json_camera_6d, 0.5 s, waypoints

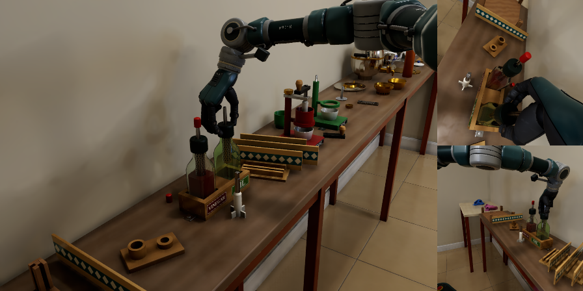R 17 -49 958, 22 84 50, -80 44 -40, 34, tips 13 22 124, 24 71 125, 6 71 125, -10 43 56, -22 42 51. Base. Camera 533, -4 -91 -41
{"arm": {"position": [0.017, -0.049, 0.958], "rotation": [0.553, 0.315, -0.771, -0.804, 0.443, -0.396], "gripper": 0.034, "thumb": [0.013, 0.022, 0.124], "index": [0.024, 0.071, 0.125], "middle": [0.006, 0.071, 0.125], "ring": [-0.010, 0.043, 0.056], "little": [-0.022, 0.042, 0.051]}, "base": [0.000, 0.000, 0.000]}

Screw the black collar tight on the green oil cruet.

{"arm": {"position": [0.017, -0.049, 0.959], "rotation": [0.320, 0.369, -0.873, -0.916, 0.355, -0.185], "gripper": 0.019, "thumb": [0.024, 0.055, 0.112], "index": [0.022, 0.054, 0.120], "middle": [0.005, 0.053, 0.118], "ring": [-0.011, 0.042, 0.057], "little": [-0.022, 0.042, 0.051]}, "base": [0.000, 0.000, 0.000]}
